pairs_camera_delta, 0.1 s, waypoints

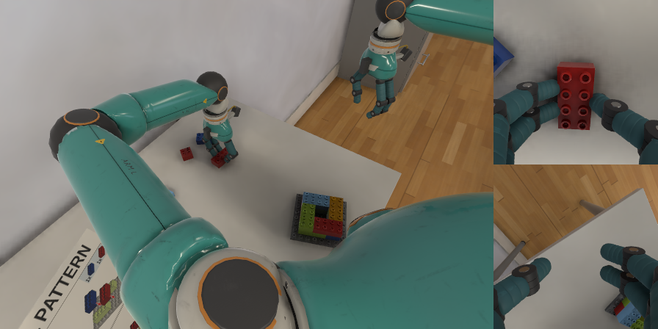R 303 -152 708, 7 66 74, 40 66 -63, 45, tips 0 -32 145, 12 31 147, -12 31 147. L -72 -29 810, 3 61 79, 73 53 -43, 26, tips 0 21 144, 12 -22 146, -12 -22 146. Base. Camera 640, -5 -62 -79

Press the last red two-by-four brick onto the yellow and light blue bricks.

R: rotation rx=+0.1 ry=-0.4 rz=-0.2 grip=-1 thumb thumb_x=+0 thumb_y=+0 thumb_z=+0 index index_x=+0 index_y=+0 index_z=-1 middle middle_x=+0 middle_y=+0 middle_z=+0 | L: position x=+0 y=-17 z=-22 grip=-15 thumb thumb_x=+0 thumb_y=-21 thumb_z=-10 index index_x=+0 index_y=+18 index_z=-6 middle middle_x=+0 middle_y=+18 middle_z=-6 | base forward=+0 left=+0 turn_left=+0.0
